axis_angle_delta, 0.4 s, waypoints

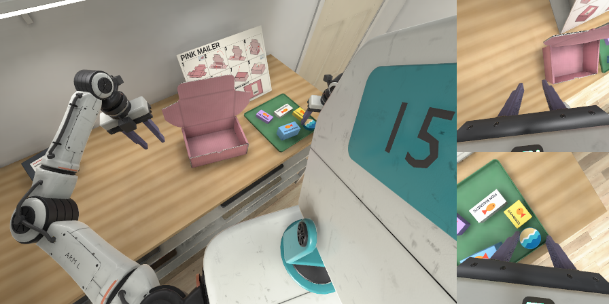R 557 -416 27, 19 -9 -98, -40 -92 0, 72. L 531 253 162, 1 -26 -97, 3 -97 26, 50. Base. Camera 65 147 744, 52 -18 -84, -28 -96 3

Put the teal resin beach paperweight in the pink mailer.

right position: 0.0 0.1 -0.1; rotation: 0.99 -0.12 0.01 0.2; gripper: 4.6
left position: 0.0 0.0 0.0
base: 0.0 0.0 0.0
